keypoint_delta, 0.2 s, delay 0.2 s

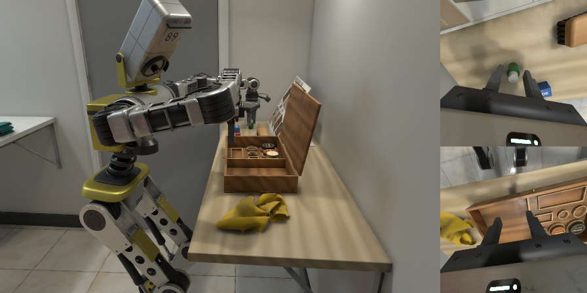R 36 348 1042, 0 100 0, 3 0 100, 52. L 164 456 1620, 0 100 0, -53 0 -85, 42. Base. Camera 1311, 0 34 94, 100 1 0

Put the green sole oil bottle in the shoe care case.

L500506500 B500500500
